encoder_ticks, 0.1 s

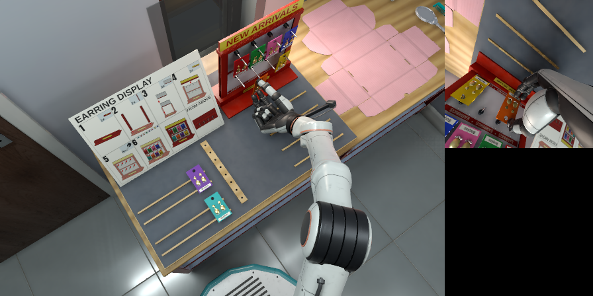R joints 47 47 89 76 44 49, 724 -452 115, 100 3 1, 1 2 -100, 64, tips 20 22 177, 34 106 178, 9 110 178, -14 61 79, -31 59 72. Torso joints 573. Base. Camera 309 -17 1096, 30 -20 -93, -56 -83 0
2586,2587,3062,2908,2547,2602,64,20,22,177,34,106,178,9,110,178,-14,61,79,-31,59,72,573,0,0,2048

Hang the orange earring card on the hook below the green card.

2578,2599,3041,2905,2542,2610,49,22,39,175,33,100,177,9,102,176,-14,62,79,-31,59,72,573,0,0,2048
